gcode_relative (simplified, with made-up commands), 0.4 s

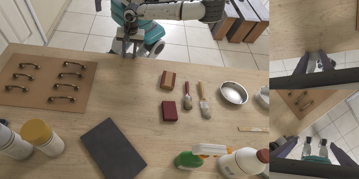R 366 70 250, 0 0 -100, 0 -100 0, 128. L 280 264 15, -3 -3 -100, 71 -70 0, 41. Camera 728 748 666, -41 -37 -83, -75 65 8

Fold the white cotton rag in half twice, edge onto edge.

T2 G91 G1 X0.0 Y0.0 Z0.0 A0.0 B0.0 C0.0 S40.9
